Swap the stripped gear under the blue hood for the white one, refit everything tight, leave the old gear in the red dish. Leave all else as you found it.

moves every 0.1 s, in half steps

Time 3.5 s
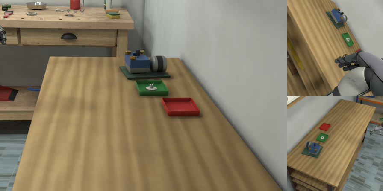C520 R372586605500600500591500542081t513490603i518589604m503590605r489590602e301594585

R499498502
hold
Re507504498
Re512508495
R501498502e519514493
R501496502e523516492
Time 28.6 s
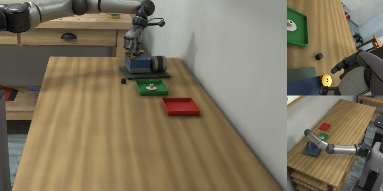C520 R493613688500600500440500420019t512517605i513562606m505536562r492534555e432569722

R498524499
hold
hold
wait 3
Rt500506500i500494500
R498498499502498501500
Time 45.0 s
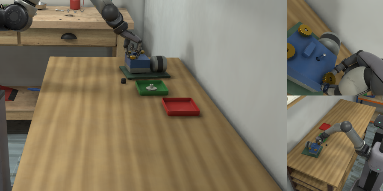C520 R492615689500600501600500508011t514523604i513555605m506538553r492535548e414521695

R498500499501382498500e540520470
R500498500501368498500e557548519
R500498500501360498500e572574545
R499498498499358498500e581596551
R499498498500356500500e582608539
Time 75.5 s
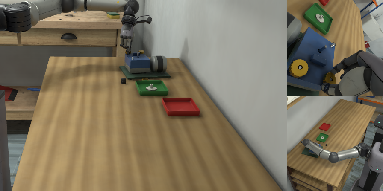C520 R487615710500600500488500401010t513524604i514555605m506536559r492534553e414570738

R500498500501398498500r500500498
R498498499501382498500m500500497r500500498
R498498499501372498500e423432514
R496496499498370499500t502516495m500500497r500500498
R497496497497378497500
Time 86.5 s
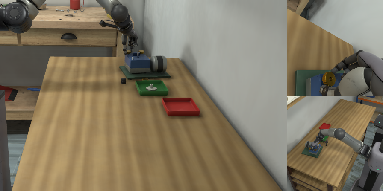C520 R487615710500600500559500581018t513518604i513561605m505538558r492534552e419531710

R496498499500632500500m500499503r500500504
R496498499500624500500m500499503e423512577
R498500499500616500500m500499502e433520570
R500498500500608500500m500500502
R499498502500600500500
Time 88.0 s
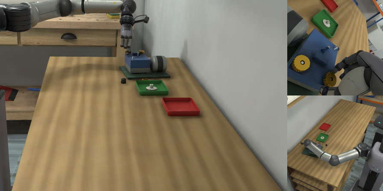C520 R487615710500600500485500401018t513518604i513560605m505537562r492534555e411575740

R497496497500590500500
R496498499502546501500
hold
R498498501
hold
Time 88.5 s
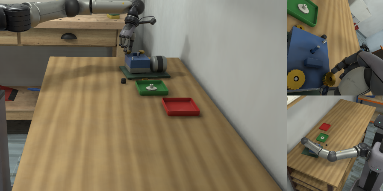C520 R487615710500600500456500410018t513518604i513560605m505537562r492534555e420574734

Rt500503500i500497500
Rt500504500i500496500
R498498499500496500500
R498498499500492500500t500503500i500496500
R498498499500484500500t500503500i500496500
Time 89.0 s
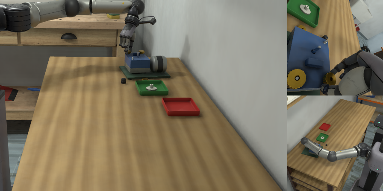C520 R487615710500600500459500409013t513522604i513557605m505537562r492534555e420574734

R498498499500466500500t500501500i500498500
R498498499500442500500t500506498i501494498m500500499r500500499
R498500501501410498500t500511497i501489497m500500497r500500497
R496498501501382498500t500511497i502489497e406486547
R496498501501366498500t500511497i502488497m500500497
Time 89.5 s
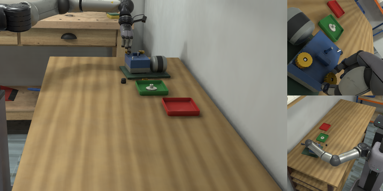C520 R487615710500600502517502402010t514524604i513555605m505537560r492534552e409572741

R496496499498360499500m500500497r500500498
R496496499499364498500r500500498e437406502
R497496497499372498500t499510498m500500497r500500498
R497496497499386496500
R497498495499400498500m500500498r500500498
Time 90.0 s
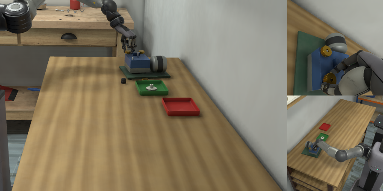C520 R487615710499600501591501459010t514523604i513555605m505537556r492534550e397551740

R497498495499412498500t499511497m500500498
R497498495499416498500e563356333
R497498497501416498500m500501498r500501498e570388314
R497498495500416500500
R499500498500412500500e557464365
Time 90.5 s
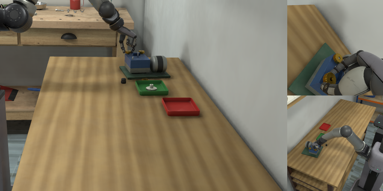C520 R487615710500600500598500522011t515523604i513555605m505538553r492535547e408522706

R499500498500396500500e550502438
R501498498501378498500t498511497r500501500e551534505
R501498498501364498500e559562547
R501498498502358501500e570572538
R501498498502358501500e578574513
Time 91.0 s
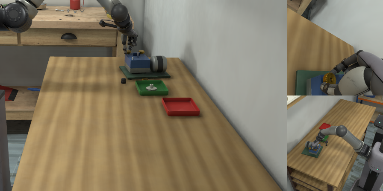C520 R487615710500600500539500592011t515523604i513554605m505538553r492536547e420528704

R501498496501358502500e577574494
R501498496500358500500
R499498498500358500500e565574478
R499498498500358500500
R499498498499366502500
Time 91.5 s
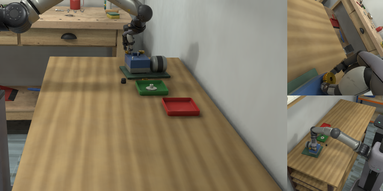C520 R487615710501600500438500578011t515523604i513555605m505538553r492536547e434543700

R501498498499406502500
hold
hold
hold
Rt497511497
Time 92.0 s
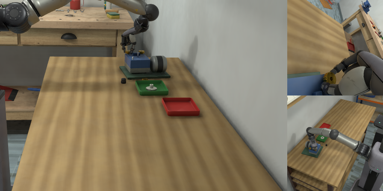C520 R487615710500600501417500556011t514524604i513556605m505538553r492536547e438549699

Rt498508498i501491497
R498498499500506500500t499503499i500497499
R498498499500518500500t501499500i500501500
R498498501500556500500t500498500i500502500
R498498501500594500500t500496500i500503500
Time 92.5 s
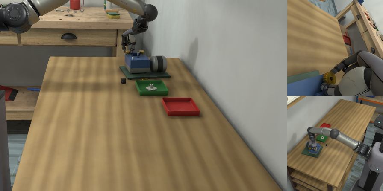C520 R487615710500600501429500570013t514522604i513558605m505538553r492536547e437547699

R498498499500622500500t500496500
R498496499499632502500e451438519
R498496499499636502500t500498500i500501500m500499504r500499503
R498498499500636500500t499499500m500498506r500498505e435448541
R498498499500636500500m500499506r500498506
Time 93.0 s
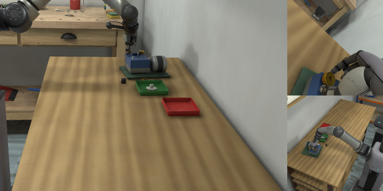C520 R487615710500600500522500598017t514519604i513560605m505536557r492534551e426534703

R496498499500634500500m500500505r500499505e424466559
R496498499500634500500m500500504
R496500499498632499500r500500502
R498500499500624500500e424512579
R498498499500616500500
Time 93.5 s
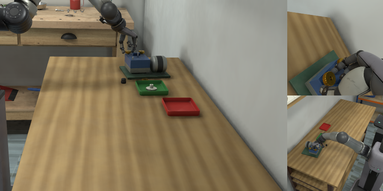C520 R487615710499600501594500535017t513518604i513561605m506536562r492534555e409529718

R498498499500608500500
R499498502499600498500e441580599
R499498502499596498500
R499498502500598500500
R499498502502602501500e475650576
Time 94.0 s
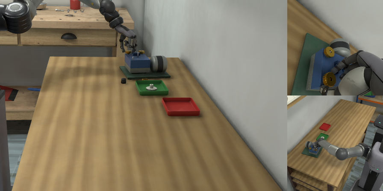C520 R487615710499600500592501461018t513518604i513561605m506536562r492534555e397547738

R499498498500610500500
R499500498500620500500
R499500498500630500500e552600501
R499500496501634498500i499502500
R499498496498636499500
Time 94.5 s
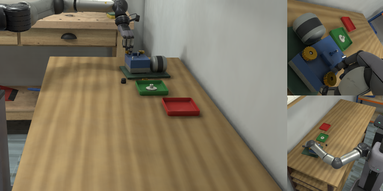C520 R487615710500600501524501403018t513518604i513561605m506536562r492534555e403573744

R499496498500636500500e607520449
R497496497500626500500
R499496498500586500500e573492453
R499498498502544501500
hold
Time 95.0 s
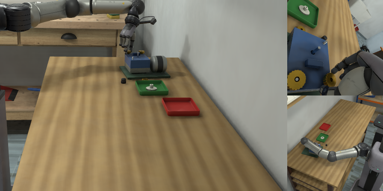C520 R487615710500600500457500410018t513518604i512561605m506536562r492534555e420574734

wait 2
R498500499
hold
R498498499500498500500t499504500i500495500
R498498499
R498498499500494500500i500495500
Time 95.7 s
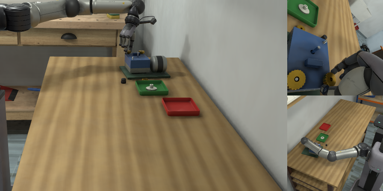C520 R487615710500600500457500410014t513521604i512558605m506536562r492534555e421574734

R498498499500490500500t500503500i500495500
R498498499500472500500t500499500i500499500
R498498499500452500500t501504499i501495499m500500499
R498500499501422498500t501509498i502490497m500500498r500500498
R498498501501392498500t501512497i502487496m500500497
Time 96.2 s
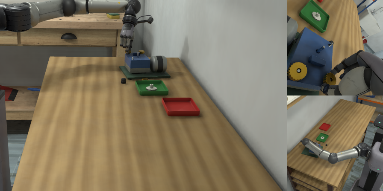C520 R487615710500600501482501402011t514522604i513555605m506536561r492534555e414574738

R496498501501370498500t500511497m500500497r500500497e403478544
R496496501498362499500t500512497m500500497
R496496499499364498500t499511497m500500497r500500498
R496496499499368498500r500500498
R497496497499378498500m500500497r500500498e485352454
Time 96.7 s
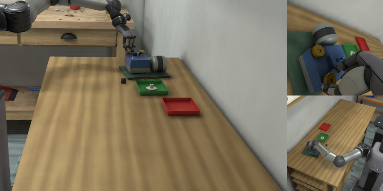C520 R487615710499600502573502432010t514523604i513555605m506536557r492534551e397560744

R497496497499392498500
R497498495499404498500m500500498r500500498
R497498495501410498500e561340339
R497498495501412498500m500501498r500501498
R497498497500412500500e571410313
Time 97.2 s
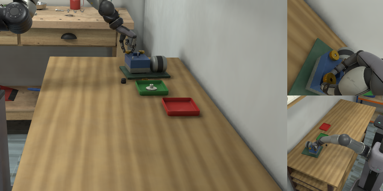C520 R487615710500600500600500500010t515523604i513555605m506537554r492534549e405526717

R497498497500410500500e558458369
R499498498500396500500e546504451
R501498498501378498500t497511497r500501499e550536513
R501498498501364498500e561562539
R501496498502358499500e573564516
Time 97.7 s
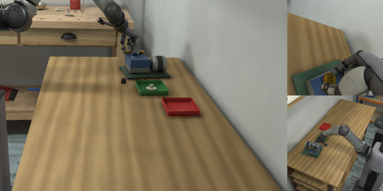C520 R487615710500600499568500574010t515523604i513555605m506537553r492535547e416526704

R501498498502358501500e578568496
R501498496502358501500e579568482
R501498498500358500500
R501498498500358500500
R501498498499358502500e559574476
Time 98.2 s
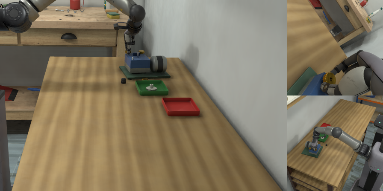C520 R486615710501600500467500595011t515523604i513555605m506537553r492536547e431539701

R501498498499364502500
R501498498499402502500t496511497i502488497r500501500
R500496500502448501500
hold
R500498500500496500500
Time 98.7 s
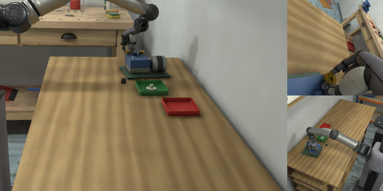C520 R487615709500600501417500556010t513524604i513556605m506537553r492536547e438549699

R499498502
Rt498508498i501489497
R499498502500506500500t500503499i501496499
R499498502500516500500t500499500i500501500
R499498502500552500500t500498500i500502500
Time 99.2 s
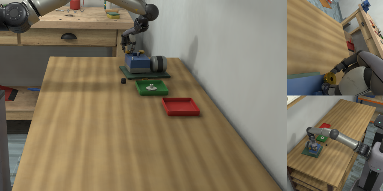C520 R487615710500600500418500558012t513523604i513557606m506537553r492537547e438548699

R499498502500592500500t500497500i500503500
R498498499499622502500t500497500i500503500
R496496499499632502500t500497500e449436516
R496496499500634500500m500499502r500499502
R498496499500634500500t500498501m500500505r500499504e433446541
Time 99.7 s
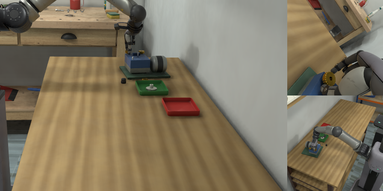C520 R487615710500600500488500599017t513520604i513561606m506537553r492536547e429536701

R498498499500636500500m500499506r500499504
R498498499500636500500t500499500m500499506r500499505
R496500499500634500500m499500505r500499504e421478568
R496498499500632500500r500499504
R496500499500626500500
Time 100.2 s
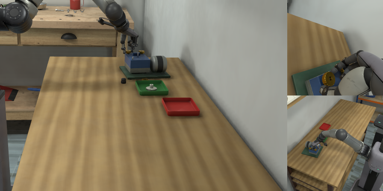C520 R487614710499600501579500561018t513518604i513561606m505536561r492534554e413529714

R498498499500618500500e430524579
R498498499498608499500
R500498500498600499500e441580599
R499498502501596498500
R499498502501598498500
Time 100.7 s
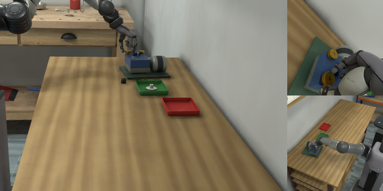C520 R487614710499600500599501484018t513518604i513561606m505536562r492534555e399541734

R499498502500602500500e474652580
R498498499500608500500
R498500499500618500500
R499500498500628500500e547602504
R499498496500636500500
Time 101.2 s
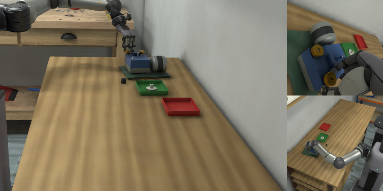C520 R487615710499600501554501416018t513518604i513560606m505537562r492534555e399569745

R499498496500638500500
R499498496500636500500e605520450
R497498497500628500500
R499496498500590500500
hold
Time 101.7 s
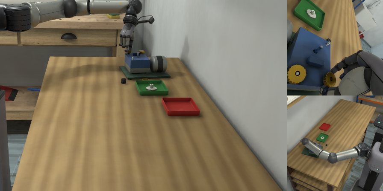C520 R487615710500600499463499407018t513518604i513561606m505537562r492534555e419575735

R498498499502514501500
hold
hold
Rt500503500i500495499
R498498499502498501500t500504500i500494499
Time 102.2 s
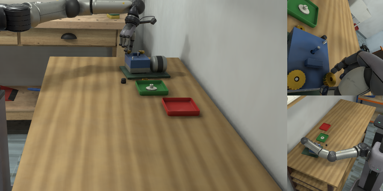C520 R487615710500600500457500410016t513519604i513559605m505537562r492534555e421574734

R498498499500492500500
R498498499501484498500t500504500i500497500
R498498499501464498500i500502500
R498498499501442498500i500497499
R498498499500410500500t500507498i500492498m500500498r500500498
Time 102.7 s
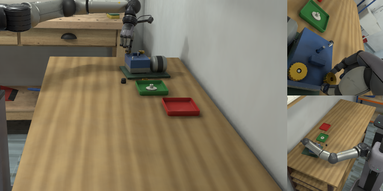C520 R487615710500600501481501402012t513523604i513557605m505537562r492534555e416574737

R496498499500384500500t500511497i501488497m501500497
R496498501500366500500r500500497
R494496498499360498500t500511497i502489497m500500497e413438524
R496496499499364498500t499511497r500500498
R497496497499372496500m500500497r500500498
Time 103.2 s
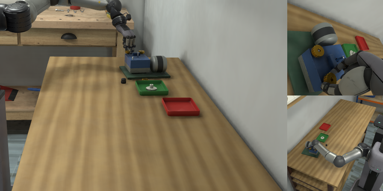C520 R487615710499600502572502430010t514524604i513555605m505537557r492534552e398564744

R497496497499384498500r500500498e499348441
R497496495499398498500
R497496495499408498500m500500498r500500498
R497496495501412498500
R497498495501412498500e578374290
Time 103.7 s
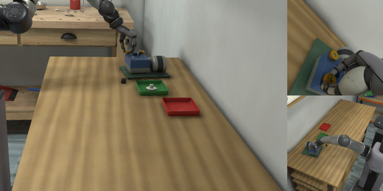C520 R487614710500600501600500499010t515524604i513555605m506537554r492534549e403529722

R497498495501412498500m500501498r500501498
R499498498500404500500e559470367
R499498498500388500500e547512454
R501498498501372498500e549542525
R501498498502362499500t496511497r500501499e561566554
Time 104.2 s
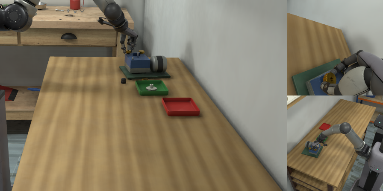C520 R486615710500600500569500572010t515524604i513555605m506538553r492535547e415522698

R501496498502358499500e570580550
R501496498502358501500
R501498498502358501500e576570483
R501498498502358501500
R501498498500358500500
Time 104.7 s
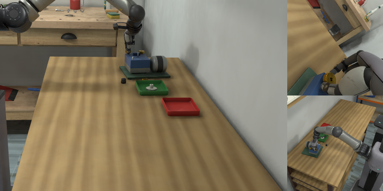C520 R486614710500600501470499595010t514524604i513555605m506538553r492536546e430537701

R500498500500358500500
R500498500500376500500
R500496500500422500500
R500496500500464500500
hold
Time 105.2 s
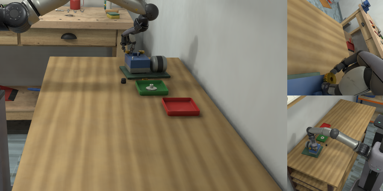C520 R487614709500600501417500556010t514524604i513556605m506538553r492536546e438548698

hold
hold
R499498502500506500500t499506498i501493498
R499498502500520500500t500501500i500499500
R499498502500556500500t500499500i500501500
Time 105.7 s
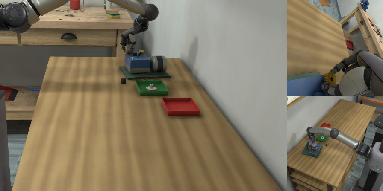C520 R487614709500600501421500561011t514523604i514557605m506538553r492536546e438547698

R499498502499596502500t500497500i500502500e473458506
R498498501499624502500t500497500i500502500e458450527
R498496499499634502500
R498496499500634500500e440446540
R498496499500634500500t500498500m500499504r500499503
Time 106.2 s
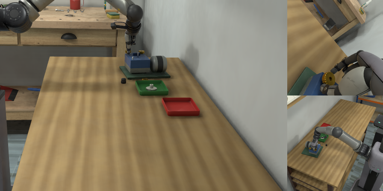C520 R487614710500600501501499600016t514520604i513559605m506538553r492536546e429537702

R498498499500634500500t499498500i499501500m500500505r500499504e428460553
R498498499500636500500t499498500m500500505r500499504
R496498499500634500500m500500505r500499505
R496498499500632500500i500501500m500500504r500499505e418498578
R496498499500624500500m500499503
